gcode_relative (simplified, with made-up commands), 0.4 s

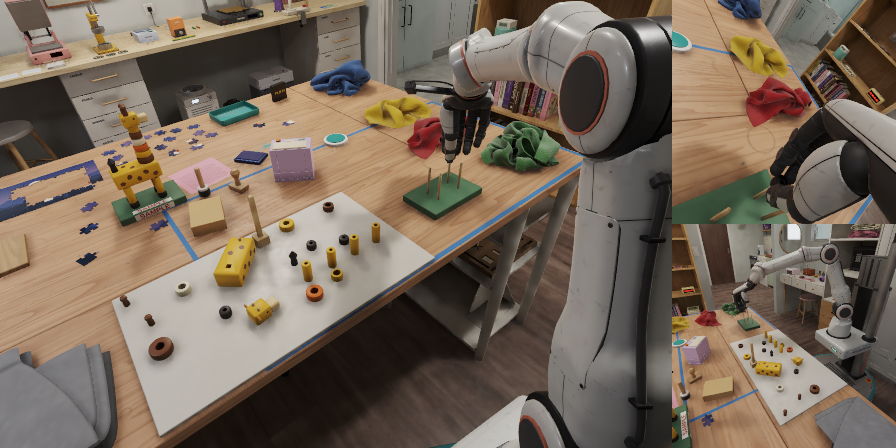R 645 -353 116, 3 -3 -100, 71 -70 5, 12, tips 21 47 177, 30 80 178, 5 81 179, -18 74 173, -39 77 155. Base. Camera 36 286 586, 69 -36 -63, -50 -86 -7

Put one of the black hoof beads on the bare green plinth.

G91 G1 X-0.4 Y-0.1 Z-43.3 A-0.4 B0.0 C-0.2 S0.2
M100 (thumb) 0.3 0.9 -0.7
M100 (middle) 0.1 -1.4 -0.8
